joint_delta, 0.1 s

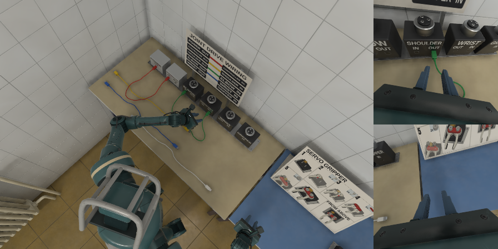R joints 11 43 1 125 45 -82 11, 483 -300 930, 68 18 -71, 25 -97 0, 30. L joints 28 49 -28 110 32 -68 33, 563 296 885, 72 -3 -69, -5 -100 -1, 30. Torso joints 357. Base. Camera 171 -124 2262, 21 29 -93, 85 -53 3

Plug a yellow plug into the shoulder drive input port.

R500500500500499500500500 L469588512487696617305500 B500500500
